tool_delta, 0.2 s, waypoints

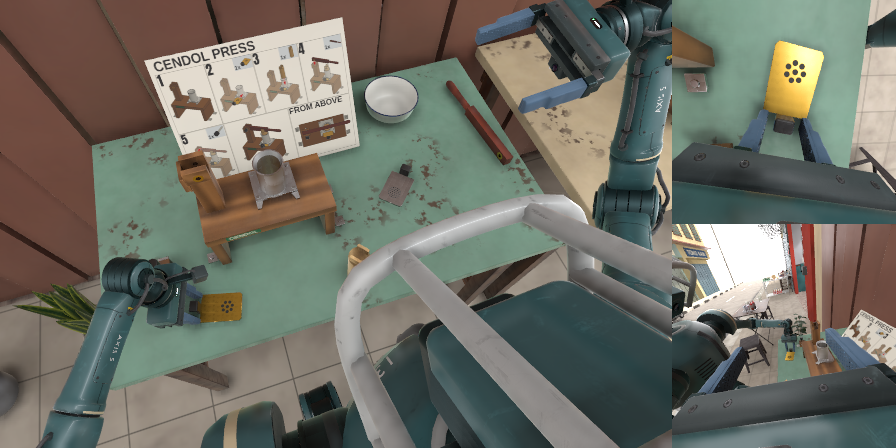R 214 369 405, -94 14 -30, -30 -4 95, 110. L -299 833 223, 20 98 2, 7 1 -100, 44. Base. Camera 848, 0 89 45, 100 0 0

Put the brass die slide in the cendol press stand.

L500500500500500500461
